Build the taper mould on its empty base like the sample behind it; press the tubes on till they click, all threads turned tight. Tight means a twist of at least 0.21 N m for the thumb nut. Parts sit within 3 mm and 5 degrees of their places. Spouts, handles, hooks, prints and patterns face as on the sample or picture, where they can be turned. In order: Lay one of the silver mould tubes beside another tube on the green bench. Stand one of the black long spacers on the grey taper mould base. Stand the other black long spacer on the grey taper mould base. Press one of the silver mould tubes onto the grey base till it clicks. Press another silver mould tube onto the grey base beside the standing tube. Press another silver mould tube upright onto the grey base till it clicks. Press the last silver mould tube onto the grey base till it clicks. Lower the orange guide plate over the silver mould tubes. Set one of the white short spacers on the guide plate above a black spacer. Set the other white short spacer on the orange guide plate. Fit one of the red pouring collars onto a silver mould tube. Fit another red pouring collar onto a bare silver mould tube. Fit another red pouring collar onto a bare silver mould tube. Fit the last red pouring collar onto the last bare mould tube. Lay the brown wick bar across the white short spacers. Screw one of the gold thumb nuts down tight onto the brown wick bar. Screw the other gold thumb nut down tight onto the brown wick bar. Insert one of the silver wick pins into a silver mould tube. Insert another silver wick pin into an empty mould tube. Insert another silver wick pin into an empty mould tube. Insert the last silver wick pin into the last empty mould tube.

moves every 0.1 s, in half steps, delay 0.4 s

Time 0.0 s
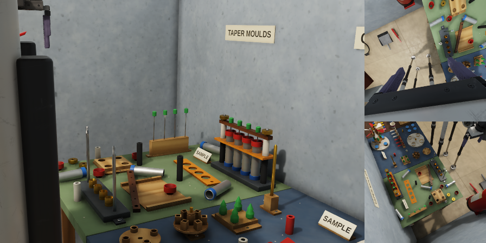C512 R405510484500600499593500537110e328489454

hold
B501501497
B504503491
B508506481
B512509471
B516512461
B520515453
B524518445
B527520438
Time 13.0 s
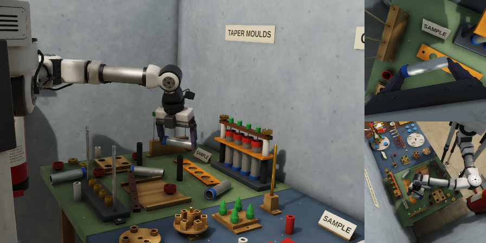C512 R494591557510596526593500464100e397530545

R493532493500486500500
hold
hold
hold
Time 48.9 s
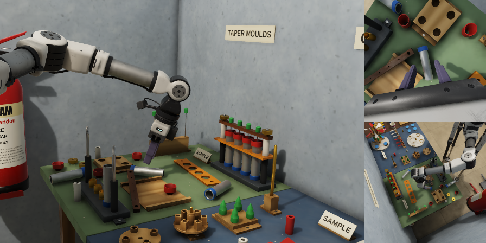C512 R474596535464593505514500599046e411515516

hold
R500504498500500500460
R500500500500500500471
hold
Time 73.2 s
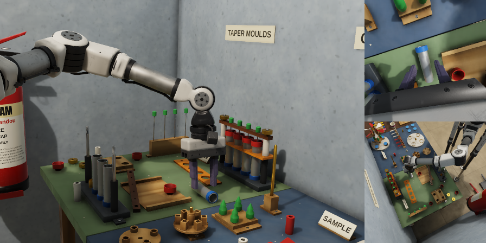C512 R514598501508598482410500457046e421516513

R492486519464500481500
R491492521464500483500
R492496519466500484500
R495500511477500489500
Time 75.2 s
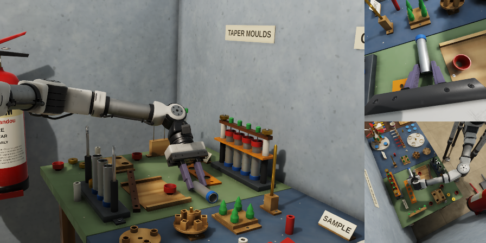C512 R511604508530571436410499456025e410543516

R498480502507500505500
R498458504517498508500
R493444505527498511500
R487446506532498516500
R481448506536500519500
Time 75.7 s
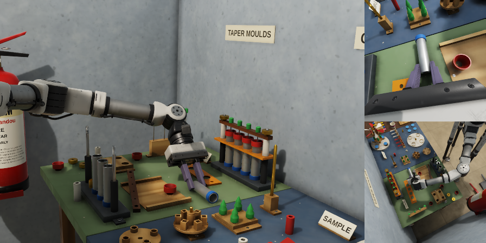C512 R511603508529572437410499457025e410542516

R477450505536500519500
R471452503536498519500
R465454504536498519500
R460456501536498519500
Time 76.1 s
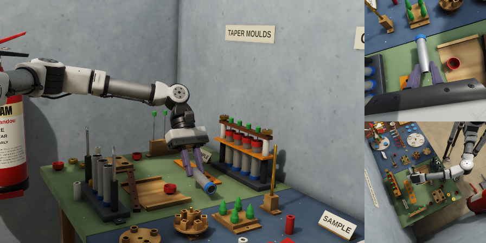C512 R508592509522587455411499455025e409525517

R455460503536498519500
R452464500536498519500e488440482
R448466500536500519500e485470492
R446470499536500521500e484486498
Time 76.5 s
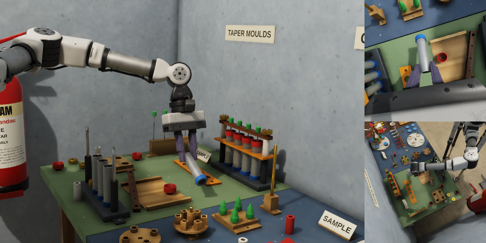C512 R502583510510597479411499454025e408506515

R443472501536498521500e486490498
R442476499536498521500e490498501
R442478499536498519500e494502501
R442480499536498519500e496498500
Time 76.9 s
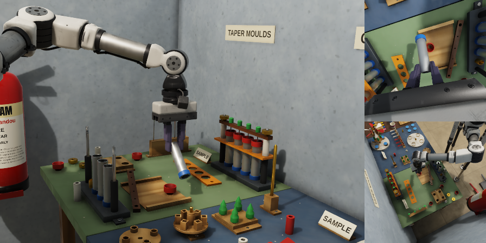C512 R491576510497600504412500453025e405497512

R440482497536498521500e501486494
R440484497536498521500e504490497
R438484496536498521500e507490495
R438488494536498521500e511484491
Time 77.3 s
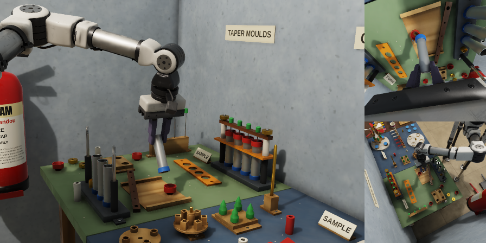C512 R479571510484594529412500452025e403497512

R436490494534498520500e514472486
R427494491528498518500
R413500485521498513500
R407510483
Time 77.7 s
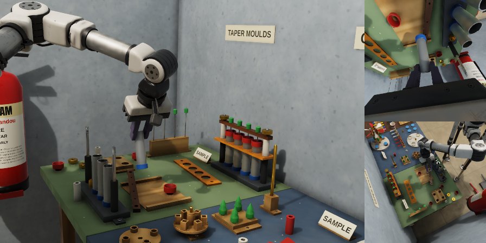C512 R467568509471581551413500451025e404494511

R411520483504500502500
R431530487
R453532490
R478522495
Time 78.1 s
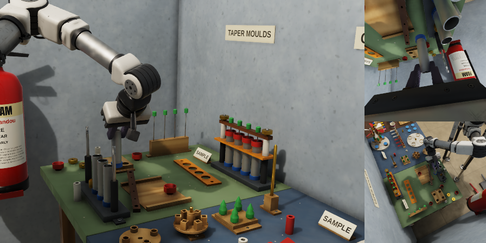C512 R450568506464569563413499451025e400489509

hold
hold
R500500498
R500502500
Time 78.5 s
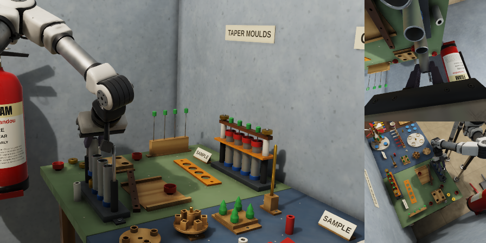C512 R440573504464569563413499451025e394490510

R500506500
R500510500
R500512500
R500512500
R500512500
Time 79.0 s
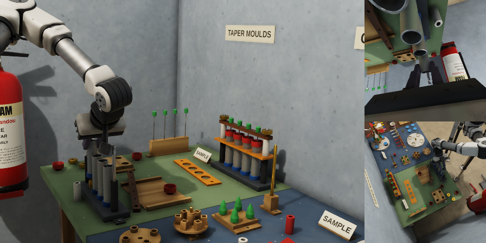C512 R439574504464569563413499451025e394490510

R500512500
R500510500
hold
hold
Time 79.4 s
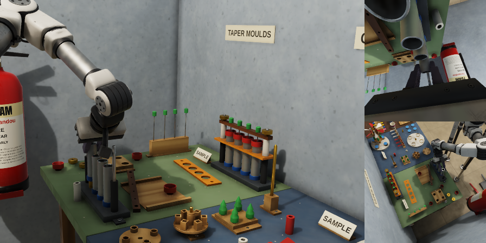C512 R439577504464569563413499451025e395492511

R500500500
hold
R500502500
R500508500
R500516500
R500518500
R502518500
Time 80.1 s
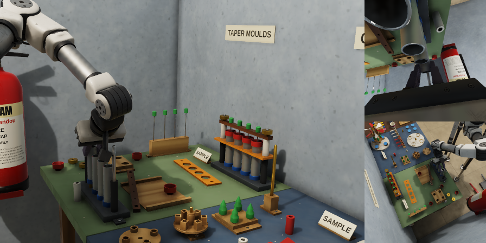C512 R439578504464569563413499451025e396493511

R500516500
R500518500
R500522502
R500524502
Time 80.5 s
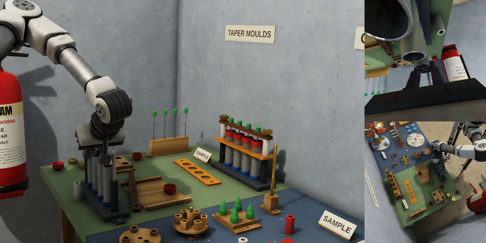C512 R439581504464569563413499451025e397495512

hold
hold
R500512502
R500502500494500497515
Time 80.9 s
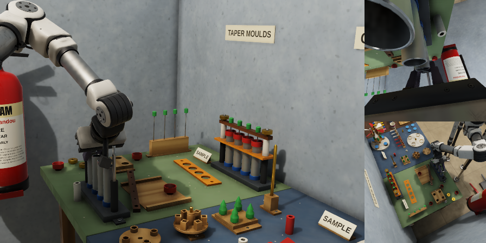C512 R439581504463568564413499450025e399496512

R500500500
hold
hold
hold
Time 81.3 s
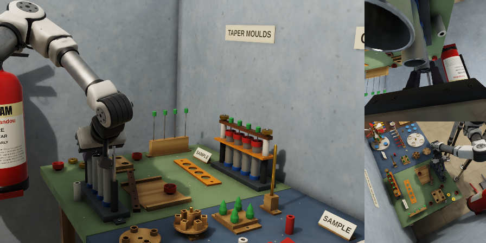C512 R439581504463568564413499450025e398495512

hold
R500496500
R500474500502500500500
R503448504502500500528
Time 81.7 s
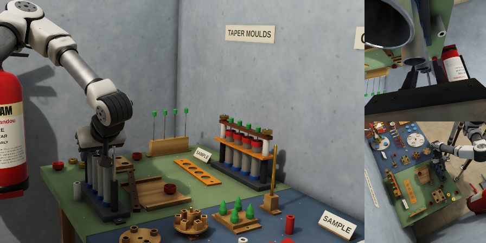C512 R439581504463569563413499450040e397495512

R526436515494500497500
R553442531483502492500
R577464546477502487500
R590486555475502487500
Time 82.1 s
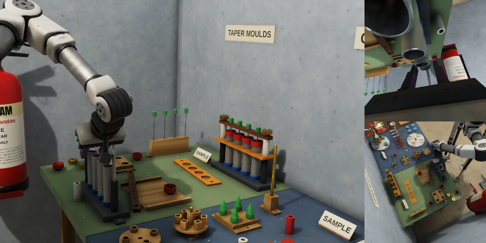C512 R440576504464569563413499450054e395492511

R598504558475502487500
R598512558475504487500
R598520558476504485500
R598524556476504485500
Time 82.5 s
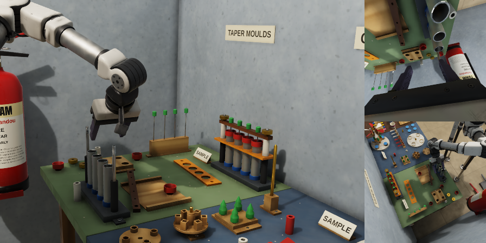C512 R453568512469579553413499451068e392490510

R596530556474504485500
R596532556473504487500
R596538556475502487500
R594542554475502487500
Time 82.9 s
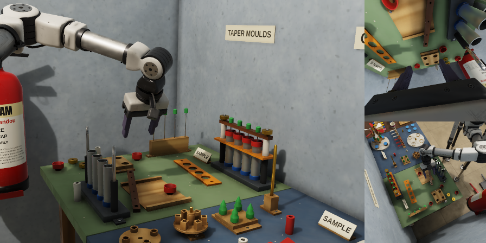C512 R473571524478590538412499453068e398499514

R590548551475502487500
R589554549475504487500
R577560542477504487500
R564562534481502488500
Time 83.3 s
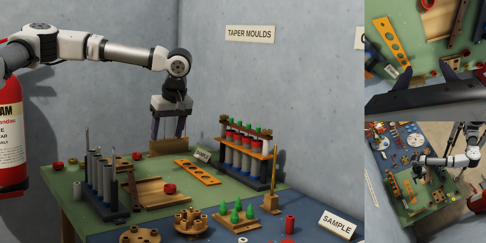C512 R492578536487597522411498455068e410511515

R542558521485502490500
R525552511489502493500
R512532503492500497500
R506514501
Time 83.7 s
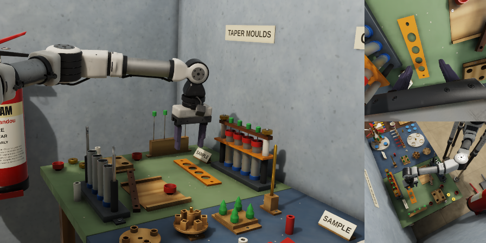C512 R508589545496600506410499456068e424523513

hold
hold
hold
hold
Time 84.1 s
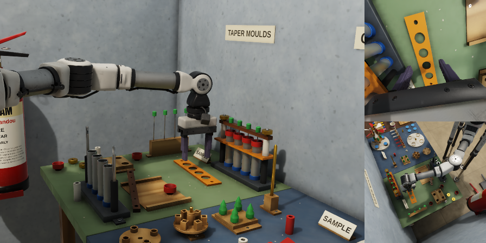C512 R511596546499600499410499457068e429529511

R500516500
R500532500
R500542500
R500540500
R500534500
R500524500
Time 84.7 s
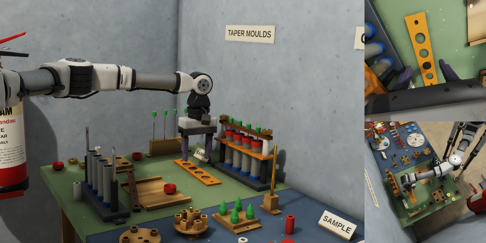C512 R511598546499600500410499457068e429530511

R500512500
hold
R500500500
R500500498500502500468
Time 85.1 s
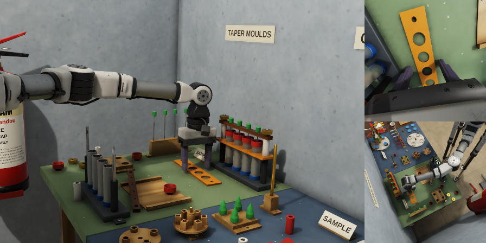C512 R511605546499600500410499457068e430534510

hold
R500500500
hold
hold
hold
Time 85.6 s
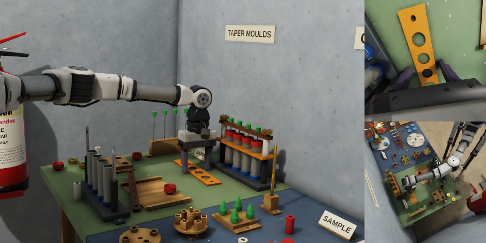C512 R511606546499600500409499458068e430534510

hold
hold
hold
hold
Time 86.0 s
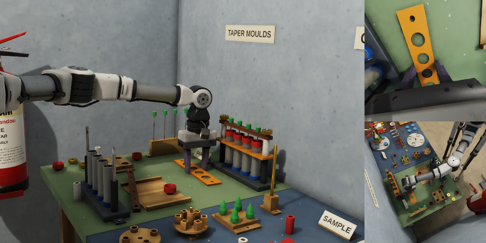C512 R511606546499600500409499458048e430534510

R498472500
R495440495
R482410484500498500500
R465402470
R449404457500498500500
R438414446500498500500e417452522
R431424437498496500500e415458518
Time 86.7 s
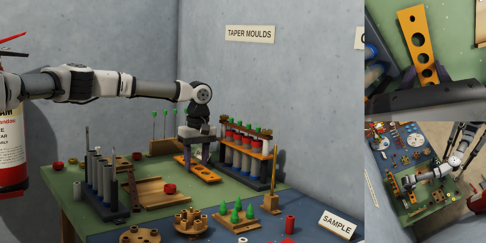C512 R511598546499600500409499458048e426528512

R425430434e414464514
R422436432498498502500e414460508
R418442429498498502500
R419450425498496502500
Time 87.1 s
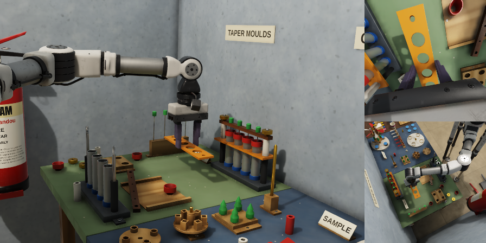C512 R500580536500600501410500456048e410518516

R417454425
R415458423
R413462423498498500500
R413468423
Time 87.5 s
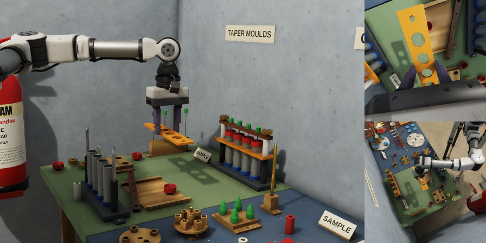C512 R485568522500600500411500454048e392510517

R413476423500496502500e422486482
R419484425
R426496432
R444510449498498500500
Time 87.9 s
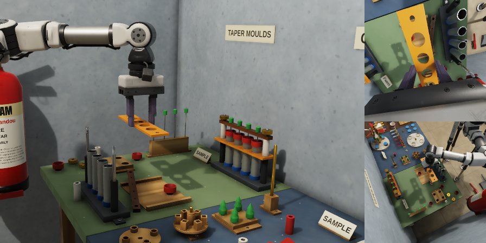C512 R468559507500600499412500452048e376504514

R462522465
R480518483
hold
R500500500
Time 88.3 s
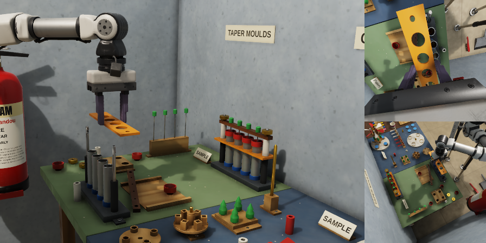C512 R452557492499600500413499451048e363503510

hold
hold
R500504500
R500510500
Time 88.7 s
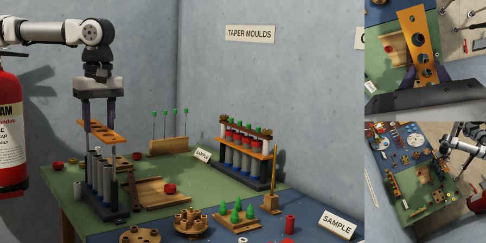C512 R448560489499600499413499450048e360504510

R500512500
R500512500
R500512500
R500512500
R500510500
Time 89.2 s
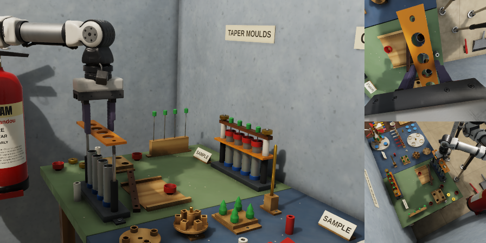C512 R448561489500600499413499450048e360504510

R500506500
hold
hold
R500502500
